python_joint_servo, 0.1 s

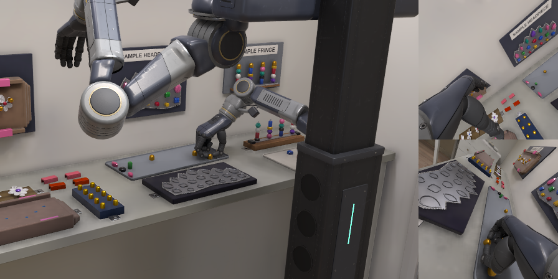R joints 22 16 -39 88 46 -82 -63, 418 -27 825, 1 5 -100, 14 99 5, 5, tips 17 32 106, 18 59 109, 6 43 74, -10 40 66, -21 39 60. L joints 91 69 -43 116 79 -104 10, 355 402 1149, 0 0 -100, -100 0 0, 96, tips 15 12 123, 21 -106 124, 4 -106 125, -13 -107 122, -28 -104 102. Torso joints 625. Base. Camera -941 947 1434, 77 -55 -31, -57 -82 6
right.servo_j([0.378, 0.279, -0.680, 1.536, 0.802, -1.429, -1.104])
right.gripper.move(0.005)
right.move_thumb(0.017, 0.032, 0.106)
right.move_index(0.018, 0.059, 0.109)
right.move_middle(0.006, 0.043, 0.074)
right.move_ring(-0.010, 0.040, 0.066)
right.move_little(-0.021, 0.039, 0.060)
left.servo_j([1.592, 1.209, -0.750, 2.027, 1.384, -1.819, 0.173])
left.gripper.move(0.096)
left.move_thumb(0.015, 0.012, 0.123)
left.move_index(0.021, -0.106, 0.124)
left.move_middle(0.004, -0.106, 0.125)
left.move_ring(-0.013, -0.107, 0.122)
left.move_little(-0.028, -0.104, 0.102)
torso.move(0.625)
base.move(0.000, 0.000, 0.000)

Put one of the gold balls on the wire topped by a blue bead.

right.gripper.move(0.002)
right.move_thumb(0.018, 0.033, 0.105)
right.move_index(0.019, 0.057, 0.106)
right.move_middle(0.006, 0.043, 0.071)
right.move_ring(-0.010, 0.040, 0.064)
right.move_little(-0.021, 0.039, 0.057)
